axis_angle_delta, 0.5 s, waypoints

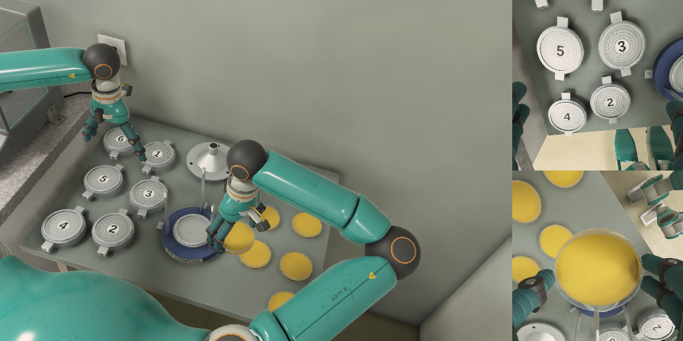R 374 -138 208, 0 -1 -100, -86 52 -1, 79, tips 0 -49 146, 12 47 147, -12 48 147. L 489 215 223, -1 0 -100, -10 -99 0, 126, tips 0 75 145, 12 -74 147, -12 -74 147. Base. Camera -141 -252 999, 66 12 -74, 31 -94 12

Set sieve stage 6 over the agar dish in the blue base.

right position: 3.5 6.1 4.1; rotation: 0.00 0.01 1.00 27.1; gripper: 6.4; thumb: 0.0 0.9 0.0; index: 0.0 -0.6 -0.1; middle: 0.0 -0.7 0.0
left position: 8.5 5.2 -7.3; rotation: -0.01 -0.13 -0.99 3.9
base: 0.0 0.0 0.0
